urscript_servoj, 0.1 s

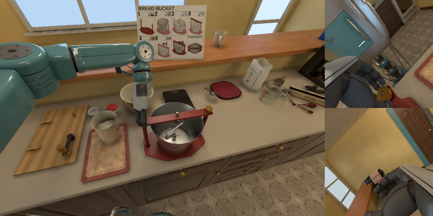R joints 65 71 -33 127 17 -94 146, 506 -446 530, 99 0 -14, 0 -100 0, 40, tips 15 19 124, 21 74 125, 4 74 125. L joints 97 19 -102 72 130 -99 -116, 418 105 216, 0 1 -100, 98 19 0, 32, tips 15 -23 124, 24 -70 125, 6 -71 126. Torso joints 432. Base. Head 5 46. Camera 113 7 590, 70 6 -72, 8 -100 0
servoj([1.1270, 1.2388, -0.5706, 2.2129, 0.2881, -1.6484, 2.5444]) # right
rq_move(148) # right
set_thumb([0.015, 0.019, 0.124]) # right
set_index([0.021, 0.074, 0.125]) # right
set_middle([0.004, 0.074, 0.125]) # right
servoj([1.6996, 0.3238, -1.7809, 1.2573, 2.2692, -1.7211, -2.0294]) # left
rq_move(169) # left
set_thumb([0.015, -0.023, 0.124]) # left
set_index([0.024, -0.070, 0.125]) # left
set_middle([0.006, -0.071, 0.126]) # left
set_torso([0.432])
set_base([0.000, 0.000, 0.0000])
set_head([0.0813, 0.7989])

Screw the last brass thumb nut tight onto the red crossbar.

servoj([1.1242, 1.2392, -0.5715, 2.2146, 0.2858, -1.6494, 2.5471]) # right
set_thumb([0.015, 0.020, 0.124]) # right
set_middle([0.004, 0.075, 0.125]) # right
servoj([1.7100, 0.5009, -1.7836, 1.4282, 2.3267, -1.4245, -1.6321]) # left
rq_move(170) # left
set_thumb([0.016, -0.024, 0.123]) # left
set_middle([0.006, -0.070, 0.126]) # left
set_torso([0.433])
